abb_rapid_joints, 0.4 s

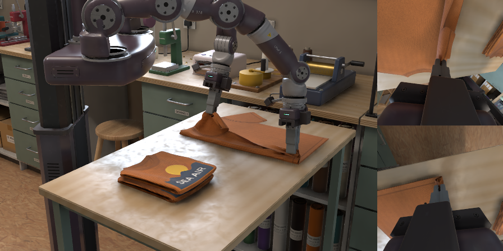R joints -12 80 6 52 -15 45 55, 576 -118 41, 0 -18 -98, -53 -83 15, 4. L joints -7 64 -10 128 -110 -20 85, 333 80 89, -20 -31 -93, -49 -79 36, 3. Torso joints 832. Base. Camera 378 -1375 578, -8 93 -35, 100 8 -1
T_ROB_R: MoveAbsJ [-12.3,80.1,5.8,51.7,-14.8,45.3,55.0], vmax, fine, tool0;
T_ROB_R: g_MoveTo 4.1;
T_ROB_L: MoveAbsJ [-7.4,64.1,-10.4,128.3,-110.0,-20.5,84.9], vmax, fine, tool0;
T_ROB_L: g_MoveTo 3.4;
Set_torso [831.7];
Set_base [0.0,0.0,0.0];

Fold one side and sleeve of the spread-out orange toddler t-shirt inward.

T_ROB_R: MoveAbsJ [-12.6,80.2,5.8,51.6,-15.3,45.3,56.2], vmax, fine, tool0;
T_ROB_R: g_MoveTo 3.3;
T_ROB_L: MoveAbsJ [-5.0,65.7,-10.5,126.3,-113.9,-22.5,86.5], vmax, fine, tool0;
T_ROB_L: g_MoveTo 0.0;
Set_base [-0.2,0.1,0.0];
